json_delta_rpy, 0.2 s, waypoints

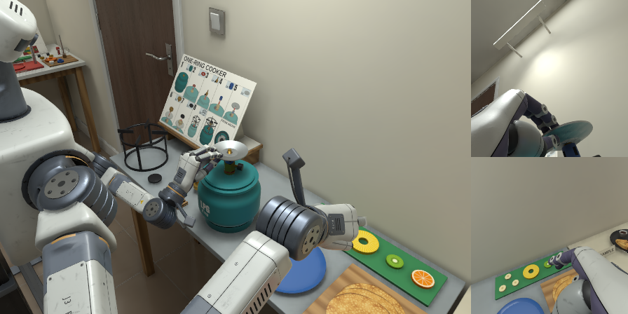R 422 -483 339, 45 54 -71, 77 -64 0, 96, tips 15 -12 123, 24 104 125, 6 106 126, -10 40 66, -21 39 60. L 492 -88 254, 100 0 -2, -2 -5 -100, 0, tips 14 -40 125, 24 -54 125, 6 -55 126, -10 -42 58, -22 -41 52. Base. Camera -55 -733 820, 58 60 -56, 73 -69 2

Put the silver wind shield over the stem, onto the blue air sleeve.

{"right": {"position": {"x": 0.3, "y": -0.3, "z": -0.5}, "thumb": {"thumb_x": 0.0, "thumb_y": -0.1, "thumb_z": 0.0}, "index": {"index_x": 0.2, "index_y": 1.7, "index_z": -0.7}, "middle": {"middle_x": 0.4, "middle_y": 0.8, "middle_z": 0.3}, "ring": {"ring_x": 0.0, "ring_y": -0.1, "ring_z": -0.1}, "little": {"little_x": 0.2, "little_y": 0.0, "little_z": 0.0}}, "left": {"position": {"x": -0.2, "y": 0.3, "z": -2.4}, "rotation": {"roll": 0.1, "pitch": 0.0, "yaw": 0.0}, "thumb": {"thumb_x": 1.0, "thumb_y": -7.3, "thumb_z": -2.1}, "index": {"index_x": -1.1, "index_y": 4.8, "index_z": -1.8}, "middle": {"middle_x": 0.0, "middle_y": 5.0, "middle_z": -3.0}, "ring": {"ring_x": -0.1, "ring_y": -0.2, "ring_z": -0.2}, "little": {"little_x": 0.3, "little_y": 0.0, "little_z": -0.1}}}
